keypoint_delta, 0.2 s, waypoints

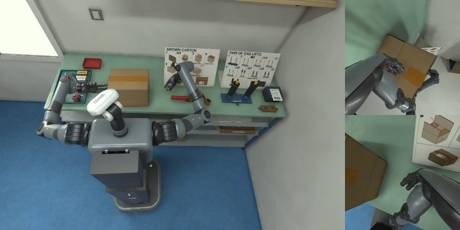R 49 1087 851, -52 57 -63, -6 72 69, 78, tips 17 0 124, 28 93 125, 6 94 125, -17 94 121. L -414 1056 823, 84 -51 -19, -55 -76 -36, 78, tips 17 1 123, 28 -94 125, 6 -94 125, -17 -94 121. Base. Camera 2044, 7 86 50, 100 -8 0

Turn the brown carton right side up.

R504510501479462502470479495t500499500i500500500m500501500r500500500 L500500500497496498502503502t500500500i500500500m500500500r500500500 B500500500
